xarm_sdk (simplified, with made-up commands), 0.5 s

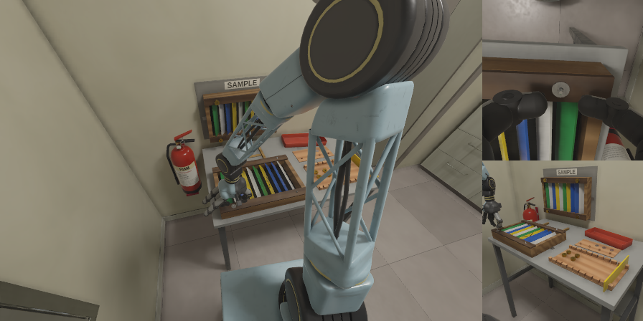R 461 163 91, 0 1 -100, -10 99 1, 30, tips 0 -28 158, 30 125 157, 0 26 161, -30 124 157. Base. Camera 21 191 796, 71 -10 -70, -15 -99 0
arm.set_servo_cartesian([460.7, 162.5, 90.9, 179.7, 0.1, -174.2])
arm.set_gripper_position(169)
arm.move_thumb(0.0, -27.7, 158.1)
arm.move_index(30.3, 124.5, 157.0)
arm.move_middle(0.0, 26.0, 160.7)
arm.move_ring(-30.3, 124.5, 157.0)
base.move(0.0, 0.0, 0.0)

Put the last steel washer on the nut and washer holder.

arm.set_servo_cartesian([462.6, 162.3, 76.2, 179.5, 0.1, -174.2])
arm.move_thumb(0.0, -27.5, 158.2)
arm.move_index(30.3, 124.6, 156.9)
arm.move_middle(0.0, 26.0, 160.6)
arm.move_ring(-30.3, 124.5, 156.9)
